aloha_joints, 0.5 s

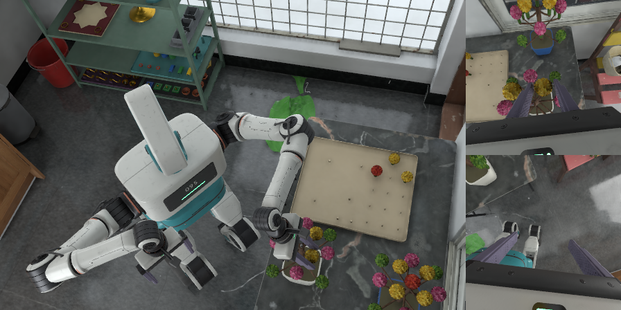R joints 147 50 -106 118 -45 98 -113, 300 -199 329, 0 0 -100, 0 -100 0, 128. L joints 122 19 -102 84 -88 95 -84, 560 134 301, 39 27 -88, 58 -82 1, 51. Torso joints 246. Base. Camera 865 -186 1671, -47 23 -85, 63 76 -14
[2.135, 0.331, -1.787, 1.469, -1.534, 1.661, -1.465, 0.40, 2.573, 0.865, -1.858, 2.065, -0.783, 1.719, -1.977, 1.00, 0.246, 0.000, 0.000, 0.000]

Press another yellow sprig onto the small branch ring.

[2.208, 0.409, -1.751, 1.430, -1.507, 1.735, -1.592, 0.40, 2.572, 0.862, -1.858, 2.063, -0.783, 1.718, -1.976, 1.00, 0.246, 0.000, 0.000, 0.000]
